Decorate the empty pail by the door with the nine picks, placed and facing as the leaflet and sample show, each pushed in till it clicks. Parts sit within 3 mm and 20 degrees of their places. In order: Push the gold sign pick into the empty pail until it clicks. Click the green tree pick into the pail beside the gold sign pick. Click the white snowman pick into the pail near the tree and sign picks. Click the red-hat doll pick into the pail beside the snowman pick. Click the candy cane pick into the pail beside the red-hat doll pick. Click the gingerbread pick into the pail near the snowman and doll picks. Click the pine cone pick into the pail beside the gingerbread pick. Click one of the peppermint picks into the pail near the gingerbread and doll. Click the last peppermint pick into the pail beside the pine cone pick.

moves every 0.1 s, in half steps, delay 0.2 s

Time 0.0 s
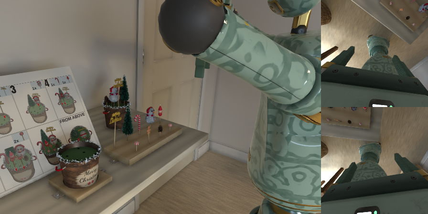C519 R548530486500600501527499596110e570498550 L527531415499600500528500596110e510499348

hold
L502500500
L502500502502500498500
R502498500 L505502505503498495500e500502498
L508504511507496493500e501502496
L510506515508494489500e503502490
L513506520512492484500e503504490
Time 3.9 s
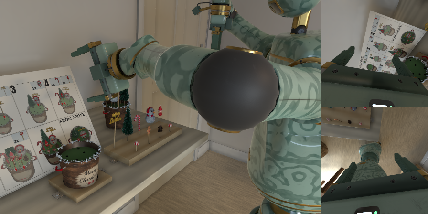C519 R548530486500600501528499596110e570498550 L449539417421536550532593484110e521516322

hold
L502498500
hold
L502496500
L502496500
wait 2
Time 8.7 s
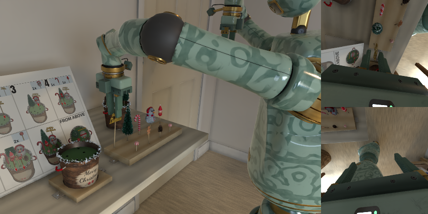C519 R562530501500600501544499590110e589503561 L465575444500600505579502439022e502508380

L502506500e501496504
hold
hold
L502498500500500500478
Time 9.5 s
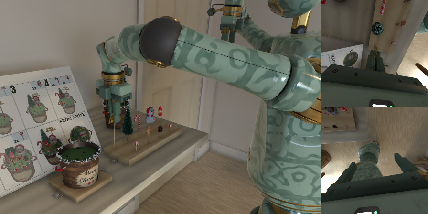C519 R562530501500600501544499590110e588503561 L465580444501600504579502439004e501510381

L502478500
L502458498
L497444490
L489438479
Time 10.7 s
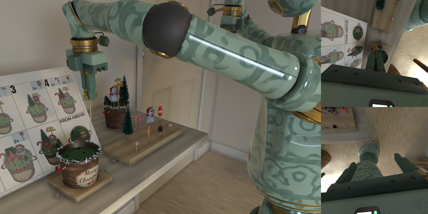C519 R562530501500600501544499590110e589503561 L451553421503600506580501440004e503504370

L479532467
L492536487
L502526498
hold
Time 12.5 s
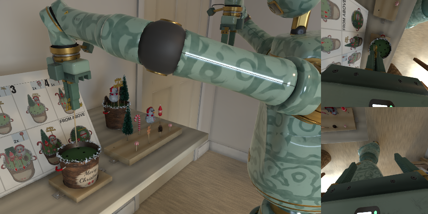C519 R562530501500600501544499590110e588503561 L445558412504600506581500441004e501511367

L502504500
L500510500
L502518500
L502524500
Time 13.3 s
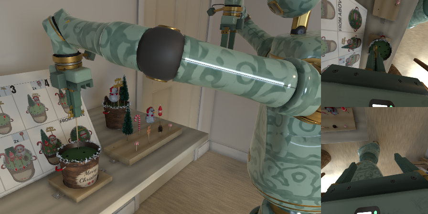C519 R562530501500600501544499590110e588503561 L446564412505600506581500441004e501514365

hold
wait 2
L500510500
L500520500
L500526500
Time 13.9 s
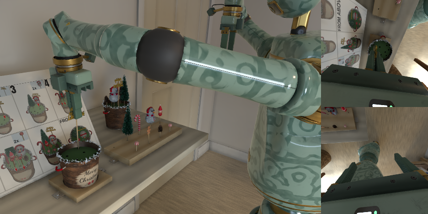C519 R562530501500600501544499590110e588503561 L446564412504600506581500441004e501514364

L500532498
L500534498
hold
hold
L500518500
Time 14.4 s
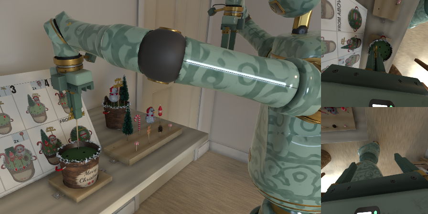C519 R563530501500600501544500590110e588503561 L446564412504600506581501441004e501514365

L500504500
L500502500
L502500500
hold
hold
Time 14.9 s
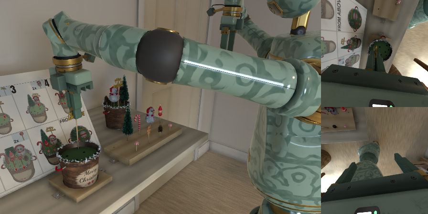C519 R562530501500600501544499590110e588503561 L446564412505600506581500441004e501514365

hold
hold
L500500500500500500510
hold
hold
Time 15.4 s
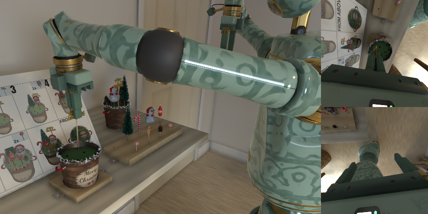C519 R562530501500600501544499590110e588503561 L446564412504600506581500441004e501514364

L502500500
L502484500500498500500
L502456502
L509438509502492500500
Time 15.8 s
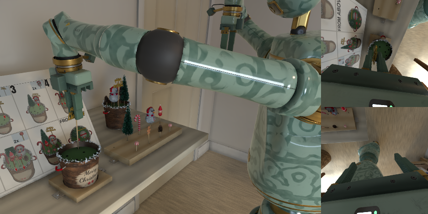C519 R562530501500600501544499590110e588503561 L446564412504600506581500441014e501514365

L519436521504480501500
L525448531504470501500e514460500
L530470536504466499500
L530490540506466501500
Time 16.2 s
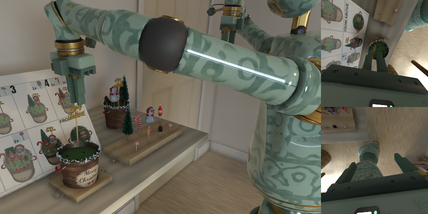C519 R562530501500600501544499590110e588503561 L448553414503600507585501448014e502508365

R500500500 L530506540506464501500
L530510538506464501500
L532516538506464501500
L532518538506464499528
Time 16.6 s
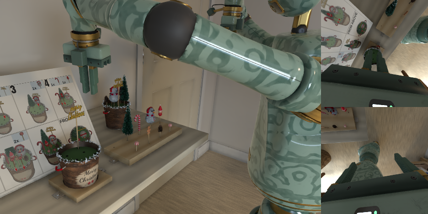C519 R562530501500600501544499590110e589502561 L454550423499599512596504472014e504503364

L530518538506464499500
L530518538506464501500e505484505
L532518538506466501500
L532516538506466501500
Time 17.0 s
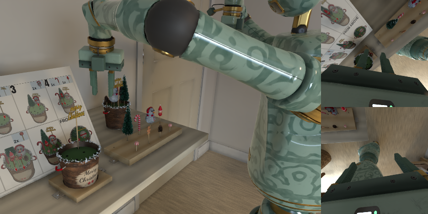C519 R562530501500600501544499590110e589502561 L460554430496599515600505496034e505502363

L530518538506464501500
L530520538506464501500
L530522538506464501500
L528526538506464501500
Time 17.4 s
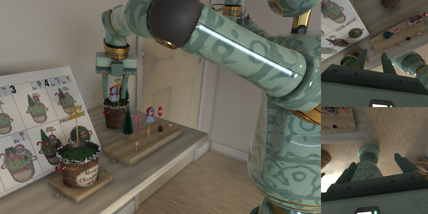C519 R562530501500600501544499590110e589502561 L467558439489598518596506527042e506498365

L526532539504464501500
L524542541506464499500
L521554543506466499500e499500549
L513562536504472501500e498506553
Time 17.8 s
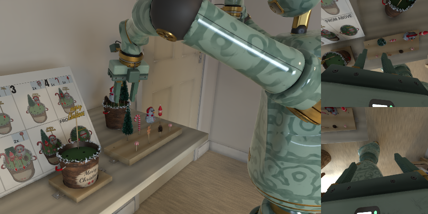C519 R562530500500600501544499590110e589502561 L473564448482597518585506552042e506496371

L504562528502482502500
L498548516502492500500
L499522506
hold
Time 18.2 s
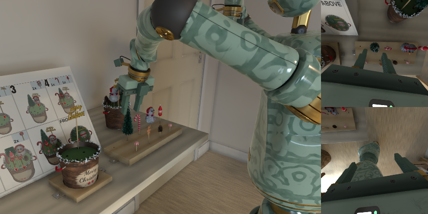C519 R562530501500600501544499590110e588502561 L475576455479596517573504568042e506498382

L502498498500500502500
L500498500
hold
hold
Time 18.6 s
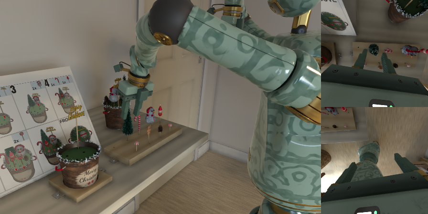C519 R562530501500600501544499590110e589502561 L475580457478596517572504569042e505499383

hold
hold
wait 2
L494510501502500498500
L490520501
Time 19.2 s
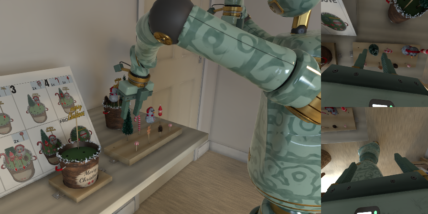C519 R562530501500600501544499590110e589503561 L475580457478596517572504569042e505499383

L490524501
L494522503
L496512503
hold
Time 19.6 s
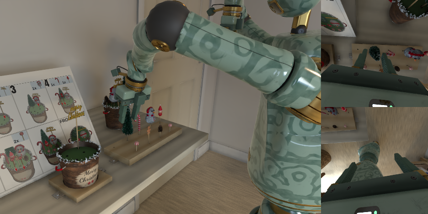C519 R562530501500600501544499590110e589503561 L473585457479596518572503569042e504502383

hold
hold
L502500500502500500460
L502500500502500500460
L500500500500500500470
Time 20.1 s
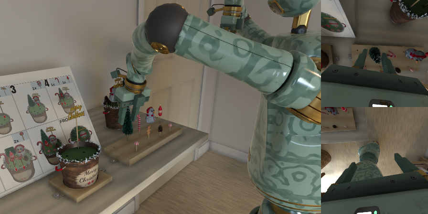C519 R562530501500600501544499590110e589503561 L473586458479596518572503569042e504504384

L500498500
L500484500
L500458500
L499436494
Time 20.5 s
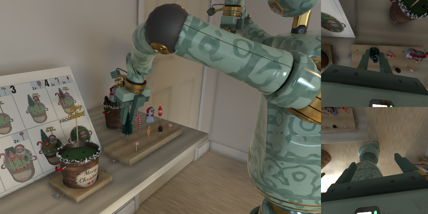C519 R562530501500600501544499590110e589503561 L473585458479596518572502569028e503504384

L496422484
L491428463
L482440436502500500500e513472435
L475458415e513482421
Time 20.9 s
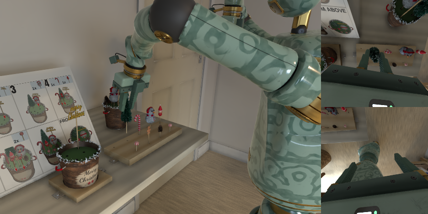C519 R562530501500600501544499590110e589503561 L472573456479596518572503569028e505498380

L473472401e512496413
L471480397502500500500e515502411
L470480395e519506412
L472482395e520516416
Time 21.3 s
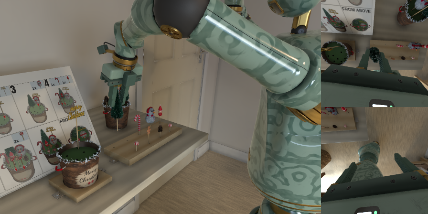C519 R562530501500600501544500590110e589503561 L466563436479596520572501569028e508494364

L473482397500498500500e523518422
L465482400502498502500e522520432
L454484406e519518449
L441490428
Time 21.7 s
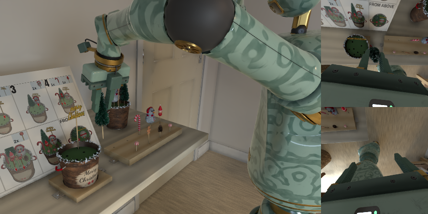C519 R562530501500600501544499590110e589503561 L461560416479596521572500570028e512497345

L425498458500500500500
L429514484
L455534498
L480534503
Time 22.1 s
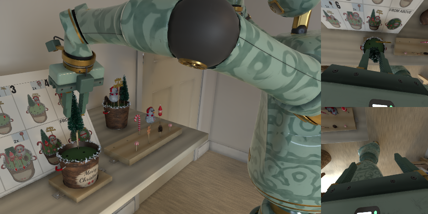C519 R562530500500600501544499590110e589503561 L446558400480595522572499570028e513502340

hold
L500502502
hold
hold
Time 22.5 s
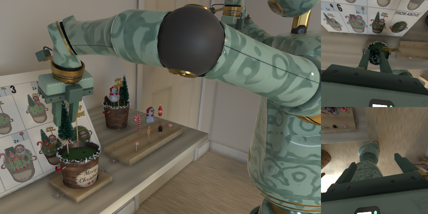C519 R562530500500600501544499590110e589503561 L442563400479595522572500570028e510505343

hold
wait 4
L496502503498500502500
L493504505
L495506505498500502500
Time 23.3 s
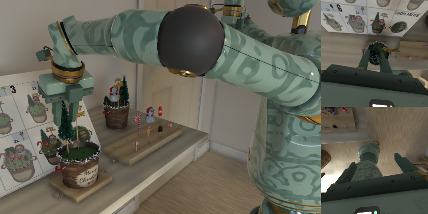C519 R562530501500600501544499590110e589503561 L442563401479595522572500570028e510505343

L500508502
L502512500
L502518498
L502524500
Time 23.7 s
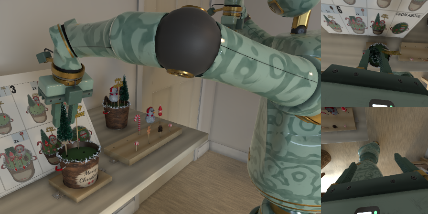C519 R562530501500600501544499590110e589503561 L441565401477595521572502570028e509506344

L500526500
L500516500
hold
hold
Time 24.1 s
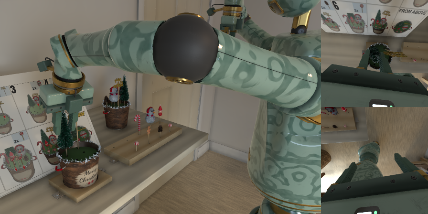C519 R562530501500600501544499590110e589503561 L441570401477595521572502570028e508508344

hold
L502512500
L502520498
L502528498
L500534498
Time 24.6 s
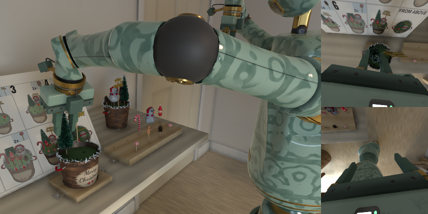C519 R562530501500600501544499590110e589503561 L441570402477595521572502570027e508508344

hold
hold
hold
L500518498
L500506498e501492506
